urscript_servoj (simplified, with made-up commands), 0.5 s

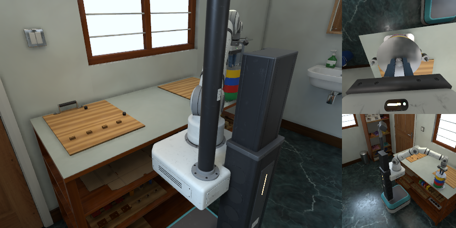R joints 62 45 57 0 77 -61, 383 -600 228, 0 -1 -100, 2 100 -1, 21. Torso joints 484. Base. Camera -424 579 541, 69 -57 -43, -64 -77 -1
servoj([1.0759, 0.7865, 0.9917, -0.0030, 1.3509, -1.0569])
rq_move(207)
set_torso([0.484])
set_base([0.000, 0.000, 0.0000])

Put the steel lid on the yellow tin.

servoj([1.0747, 0.7878, 0.9862, -0.0069, 1.3617, -1.0550])
rq_move(176)
set_base([0.000, 0.000, 0.0001])
